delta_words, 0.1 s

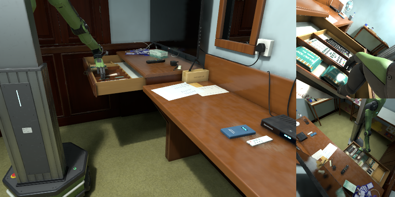R -361 486 1582, -2 100 -1, 34 0 -94, 60, tips 15 9 125, 24 84 125, 7 84 126, -10 41 61. Base. Camera 1226, 0 39 92, 100 0 0

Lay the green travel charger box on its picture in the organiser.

R right 0 open 1t500499500i500500500m500500500r500499504
